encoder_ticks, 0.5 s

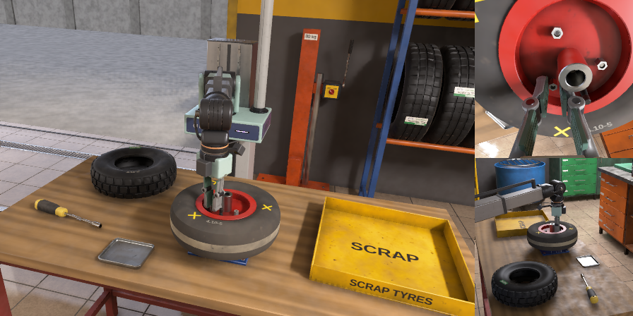R joints -15 97 188 184 0 -97 -141, 849 211 127, 0 0 -100, 41 91 0, 14. Torso joints 566. Base. Camera 1614 426 586, -90 -19 -39, -23 97 5
1879,3149,188,184,2047,948,441,14,566,0,0,2048

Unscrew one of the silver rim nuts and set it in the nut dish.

1881,3156,189,185,2046,940,709,14,566,0,0,2048
